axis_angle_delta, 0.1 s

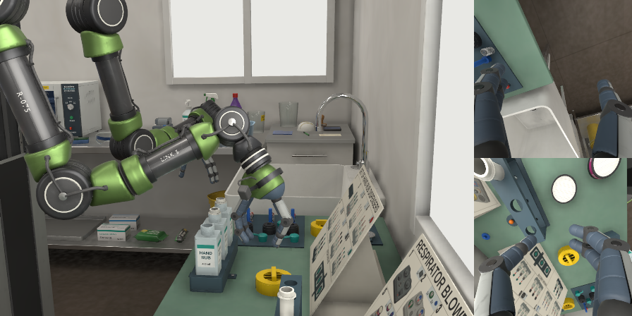R 544 -85 218, -3 0 -100, -96 28 3, 46, tips 0 -32 146, 12 31 146, -12 31 146. L 231 626 165, 0 0 -100, -91 43 0, 126, tips 0 75 145, 12 -74 147, -12 -74 147. Base. Camera 667 -1071 592, -17 96 -20, 99 17 -2

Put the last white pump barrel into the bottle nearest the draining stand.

right position: 3.5 -6.8 -1.2; rotation: -0.07 -0.25 -0.97 2.6; gripper: 4.6; thumb: 0.0 0.0 0.0; index: 0.0 0.0 0.0; middle: 0.0 0.0 0.0
left position: 0.0 0.0 0.0
